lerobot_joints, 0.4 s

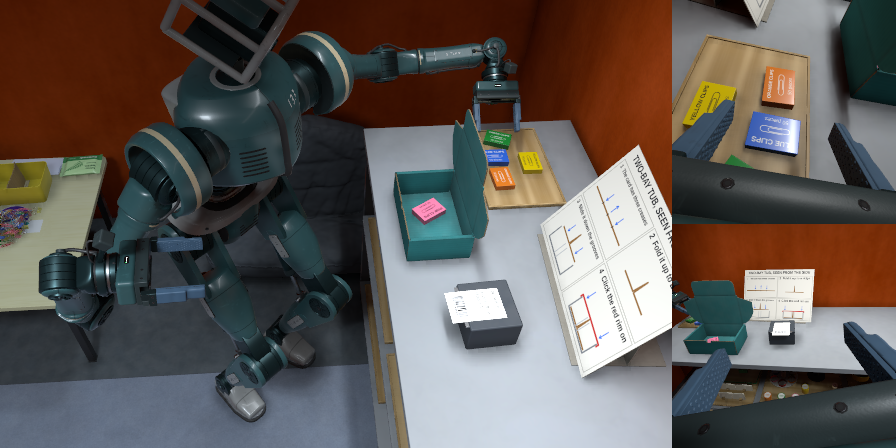R joints -11 40 70 131 -53 85 -35, 280 -339 1154, 63 77 -11, 78 -60 18, 110. L joints -17 60 43 65 -71 95 -85, 344 593 900, 54 -61 -57, -75 -66 0, 92. Torso joints 362. Base. Camera 873 -684 1972, -44 51 -74, 76 65 0
{"right_j1.pos": -11.0, "right_j2.pos": 40.2, "right_j3.pos": 69.6, "right_j4.pos": 130.7, "right_j5.pos": -53.3, "right_j6.pos": 85.3, "right_j7.pos": -35.3, "right_grip.pos": 100, "left_j1.pos": -16.7, "left_j2.pos": 59.9, "left_j3.pos": 42.9, "left_j4.pos": 64.9, "left_j5.pos": -70.9, "left_j6.pos": 94.8, "left_j7.pos": -85.3, "left_grip.pos": 84, "t1.pos": 362.5, "forward.pos": 0.0, "left.pos": 0.0, "turn_left.pos": 0.0}

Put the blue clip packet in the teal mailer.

{"right_j1.pos": -11.0, "right_j2.pos": 40.2, "right_j3.pos": 69.7, "right_j4.pos": 130.7, "right_j5.pos": -53.3, "right_j6.pos": 85.3, "right_j7.pos": -35.3, "right_grip.pos": 100, "left_j1.pos": -14.8, "left_j2.pos": 58.3, "left_j3.pos": 39.0, "left_j4.pos": 64.4, "left_j5.pos": -71.7, "left_j6.pos": 92.3, "left_j7.pos": -86.9, "left_grip.pos": 84, "t1.pos": 362.4, "forward.pos": 0.0, "left.pos": 0.0, "turn_left.pos": 0.0}
